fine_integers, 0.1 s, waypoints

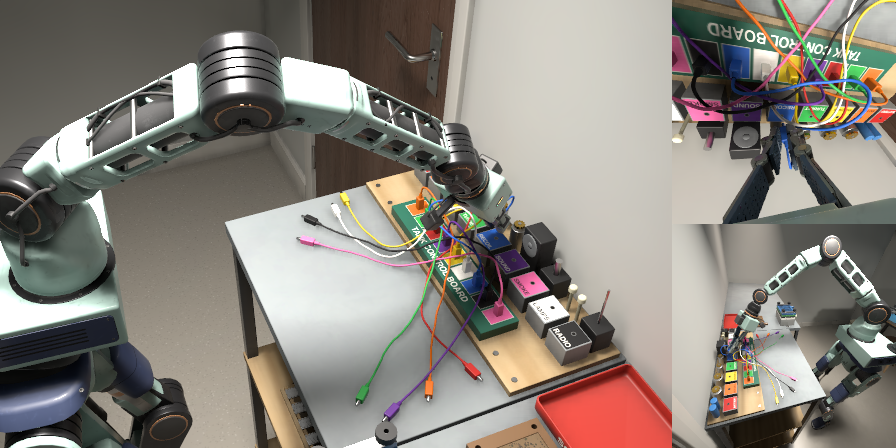R 719 -26 102, 50 29 -82, -49 87 1, 11. Base. Camera 159 -909 1009, 22 71 -67, 95 -30 0
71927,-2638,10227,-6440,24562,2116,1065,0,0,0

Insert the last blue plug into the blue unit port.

71852,-2711,9928,-6404,24544,2080,0,-17,26,-1
